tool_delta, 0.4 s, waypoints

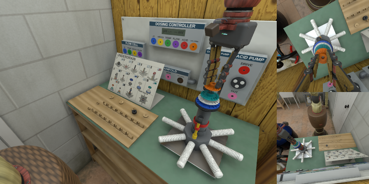R 252 225 391, -1 100 0, -46 0 89, 22. Base. Camera 571, -2 56 83, 100 3 0

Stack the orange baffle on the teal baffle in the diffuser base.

R501499504500498500492 B500500500
